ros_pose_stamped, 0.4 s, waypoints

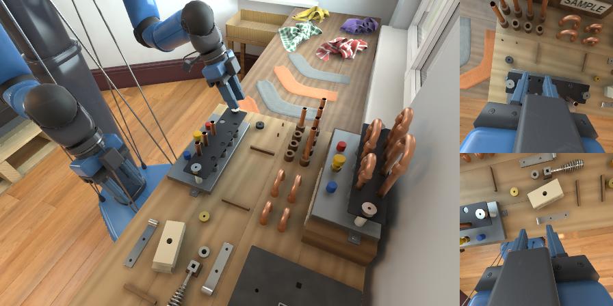R 387 -281 148, 38 0 -93, 0 -100 0, 40. L 493 61 178, 42 0 -91, 0 -100 1, 32. Base. Camera 736 -473 628, -30 59 -75, 91 42 -3
right_pose: {position: {x: 0.3873, y: -0.2810, z: 0.1481}, orientation: {x: -0.981, y: -0.001, z: -0.193, w: 0.000}}
right_gripper: {position: 0.0400}
left_pose: {position: {x: 0.4935, y: 0.0613, z: 0.1781}, orientation: {x: 0.977, y: 0.002, z: 0.214, w: 0.002}}
left_gripper: {position: 0.0316}
base: {forward: 0.0000, left: 0.0000, turn_left: 0.000}

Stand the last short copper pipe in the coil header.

right_pose: {position: {x: 0.3874, y: -0.2809, z: 0.1481}, orientation: {x: -0.981, y: -0.001, z: -0.193, w: 0.000}}
left_pose: {position: {x: 0.6205, y: 0.1630, z: 0.1590}, orientation: {x: 0.977, y: 0.002, z: 0.215, w: 0.002}}
base: {forward: 0.0000, left: -0.0001, turn_left: 0.000}
